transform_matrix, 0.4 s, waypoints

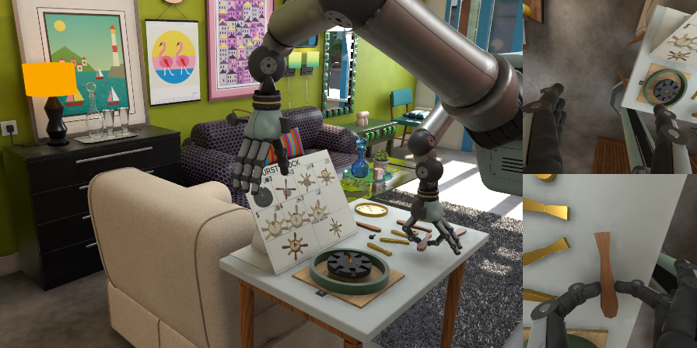R 314 -199 37, -5 -1 -100, -99 -14 5, 16, tips 0 -20 129, 23 92 136, 0 13 131, -23 95 135. L 478 364 351, 0 0 -100, 9 -100 0, 126, tips 0 76 145, 23 -74 147, 0 -74 147, -23 -74 147. Base. Camera -109 1091 640, 61 -74 -29, -77 -64 1
right matrix: 0.143 -0.988 -0.054 0.314 -0.990 -0.143 -0.006 -0.199 -0.002 0.054 -0.999 0.037; gripper: 0.016; thumb: 0.000 -0.020 0.129; index: 0.023 0.092 0.136; middle: 0.000 0.013 0.131; ring: -0.023 0.095 0.135
left matrix: 0.996 0.094 -0.002 0.478 0.094 -0.996 0.004 0.364 -0.001 -0.005 -1.000 0.351; gripper: 0.126; thumb: 0.000 0.076 0.145; index: 0.023 -0.074 0.147; middle: 0.000 -0.074 0.147; ring: -0.023 -0.074 0.147
base: 0.000 0.000 0.000

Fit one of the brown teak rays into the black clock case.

right matrix: -0.393 -0.918 -0.059 0.374 -0.919 0.391 0.036 -0.127 -0.010 0.069 -0.998 0.073; gripper: 0.001; thumb: 0.000 -0.018 0.128; index: 0.023 0.092 0.137; middle: 0.000 0.010 0.129; ring: -0.023 0.092 0.138
left matrix: 0.996 0.094 -0.002 0.479 0.094 -0.996 0.003 0.365 -0.002 -0.004 -1.000 0.351
